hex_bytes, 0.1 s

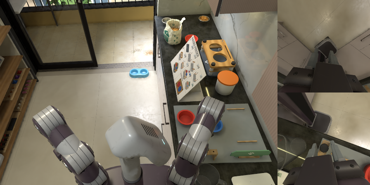R 226 1142 525, -37 90 -23, -53 1 85, 46. L -411 1115 485, 0 100 0, 75 0 66, 36. Base. Camera 1260, -3 77 64, 100 4 0

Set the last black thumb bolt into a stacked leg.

8067FE801800800800EED8008008008008008009CC800800800
